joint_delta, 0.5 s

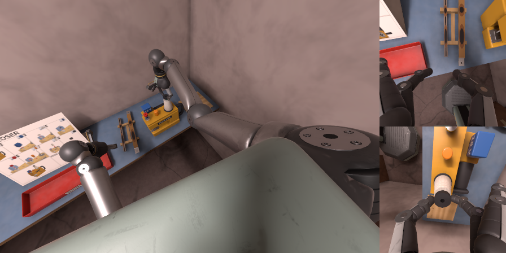R joints 51 -9 7 54 -39 -108 17, 694 -128 277, -1 0 -100, 92 40 -1, 30, tips 0 -25 145, 23 95 135, 0 22 147, -23 93 137. L joints -1 -5 6 116 15 -91 62, 526 266 202, 41 -4 -91, -10 -99 0, 40, tips 0 30 145, 23 -102 129, 0 -28 146, -23 -103 129. Torso joints 932. Base. Camera 119 -28 843, 47 -22 -85, -41 -91 0

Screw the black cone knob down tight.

R472511417551744502822485t500511497i500490506m500483494r500490506 L499499501501500500499501t500501500i500499500m500499500r500501501 B500500500
